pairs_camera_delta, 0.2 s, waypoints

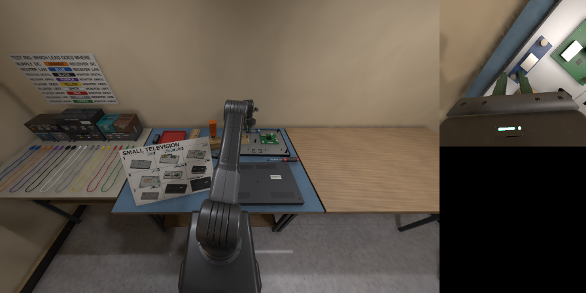R 216 -132 1144, 12 61 78, 69 51 -51, 25. Base. Head 0 45. Camera 757, 0 -71 -71

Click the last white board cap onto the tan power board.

position x=+0 y=-11 z=-10 rotation rx=-0.1 ry=+0.0 rz=+0.0 grip=+4 | base forward=+0 left=+0 turn_left=+0.0
